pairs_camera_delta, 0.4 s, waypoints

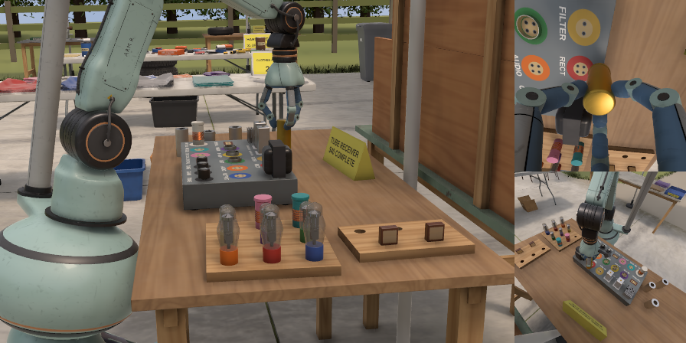R 67 -118 1572, 1 97 25, 97 5 -23, 29, tips 0 -24 145, 19 11 145, -19 11 145. Base. Camera 459, -2 -97 -26

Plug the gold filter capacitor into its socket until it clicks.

position x=-42 y=-4 z=+52 rotation rx=+0.0 ry=-11.2 rz=-2.7 grip=-14 thumb thumb_x=+0 thumb_y=+10 thumb_z=-4 index index_x=-13 index_y=-7 index_z=-6 middle middle_x=+13 middle_y=-8 middle_z=-6 | base forward=+0 left=+0 turn_left=+0.0
